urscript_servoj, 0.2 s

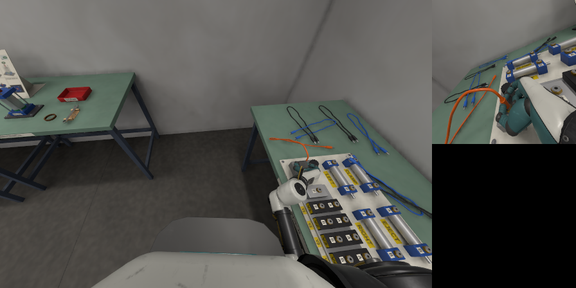R joints -16 9 105 -54 -52 146, 421 -381 62, 88 -10 -46, -11 -99 1, 0, tips 20 36 104, 19 58 108, 6 45 62, -10 43 56, -22 42 51. Torso joints 409. Base. Head 2 52. Camera 68 0 644, 61 2 -79, 3 -100 0
servoj([-0.2715, 0.1643, 1.8345, -0.9473, -0.9120, 2.5460])
rq_move(254)
set_thumb([0.020, 0.036, 0.104])
set_index([0.019, 0.058, 0.108])
set_middle([0.006, 0.045, 0.062])
set_ring([-0.010, 0.043, 0.056])
set_little([-0.022, 0.042, 0.051])
set_torso([0.409])
set_base([0.000, 0.000, 0.0000])
set_head([0.0301, 0.9049])

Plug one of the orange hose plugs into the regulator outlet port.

servoj([-0.2803, 0.1571, 1.8396, -0.9487, -0.9172, 2.5461])
rq_move(255)
set_thumb([0.020, 0.055, 0.093])
set_index([0.023, 0.036, 0.092])
set_ring([-0.010, 0.042, 0.056])
set_little([-0.021, 0.042, 0.051])
set_base([0.000, 0.000, -0.0002])
